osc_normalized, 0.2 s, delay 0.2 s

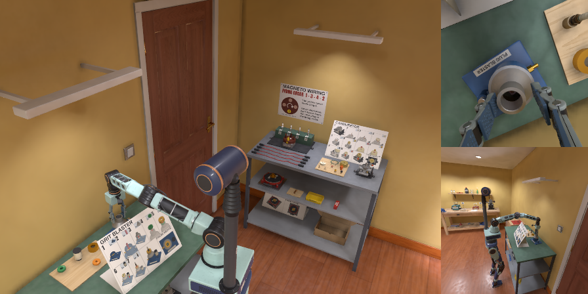R 711 -162 951, 3 -1 -100, 35 94 0, 58. Base. Camera -415 1130 2307, 32 -82 -48, -93 -37 1

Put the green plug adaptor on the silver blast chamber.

[0.001, 0.003, 0.012, 0.000, 0.000, 0.027, 0.16, 0.000, 0.000, 0.000]
